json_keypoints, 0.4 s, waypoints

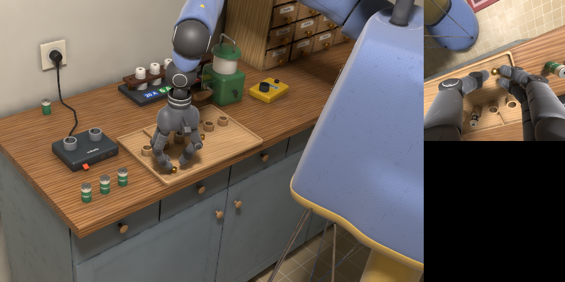R 473 232 913, 0 0 -100, 65 76 0, 20, tips 0 -22 177, 15 20 178, -15 21 178. Camera -201 1221 1817, 41 -71 -57, -83 -55 9
{"arm": {"points": [472.2, 232.4, 1033.4, 459.6, 216.5, 913.4, 485.5, 247.1, 913.3], "thumb": [0.0, -22.2, 176.6], "index": [15.2, 20.2, 178.0], "middle": [-15.2, 20.6, 178.0]}}

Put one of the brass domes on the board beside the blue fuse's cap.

{"arm": {"points": [473.3, 226.8, 1006.5, 461.0, 210.5, 886.6, 485.8, 242.5, 886.5], "thumb": [0.0, -22.8, 176.7], "index": [15.2, 20.8, 178.2], "middle": [-15.2, 20.5, 178.4]}}
